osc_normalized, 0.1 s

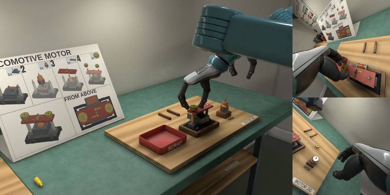R 467 -212 171, 0 0 -100, 99 -15 0, 41, tips 15 19 124, 24 75 125, 7 75 125. L 518 46 118, 1 0 -100, -73 -69 0, 32, tips 15 -23 124, 24 -70 125, 6 -70 125. Base. Camera 114 822 472, 57 -74 -36, -79 -61 1

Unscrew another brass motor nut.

[0.000, 0.000, 0.000, 0.000, 0.000, 0.000, 0.15, 0.000, 0.000, 0.000, 0.000, 0.000, 0.000, 0.000, 0.000, 0.000, 0.000, 0.006, 0.000, -0.006, 0.009, -0.329, 0.32, 0.000, 0.000, 0.000, 0.000, 0.000, 0.000, 0.000, 0.000, 0.000, 0.000, 0.000, 0.000]
